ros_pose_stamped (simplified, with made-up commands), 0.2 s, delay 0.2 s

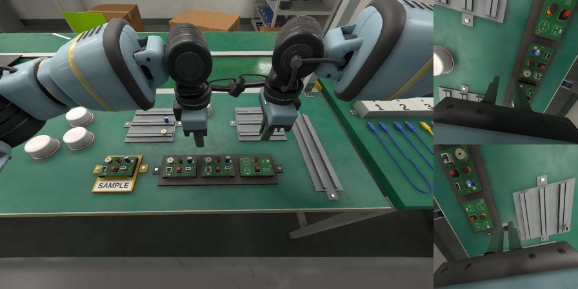R 498 -126 74, 0 0 -100, 100 1 0, 11. L 493 43 67, 0 -1 -100, -100 -2 0, 28. Base. Head 0 54. Camera 231 0 399, 58 0 -81, 0 -100 0
right_pose: {position: {x: 0.4982, y: -0.1256, z: 0.0740}, orientation: {x: 0.703, y: 0.711, z: -0.001, w: 0.002}}
right_gripper: {position: 0.0114}
left_pose: {position: {x: 0.4926, y: 0.0434, z: 0.0668}, orientation: {x: 0.715, y: -0.699, z: 0.003, w: 0.001}}
left_gripper: {position: 0.0281}
base: {forward: 0.0000, left: 0.0000, turn_left: 0.000}
head: {pan: -0.001, tilt: 0.948}

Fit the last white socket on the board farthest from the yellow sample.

right_pose: {position: {x: 0.4281, y: -0.0846, z: 0.0636}, orientation: {x: 0.703, y: 0.711, z: -0.002, w: -0.001}}
right_gripper: {position: 0.0085}
left_pose: {position: {x: 0.5333, y: 0.1254, z: 0.0620}, orientation: {x: 0.716, y: -0.698, z: 0.003, w: 0.000}}
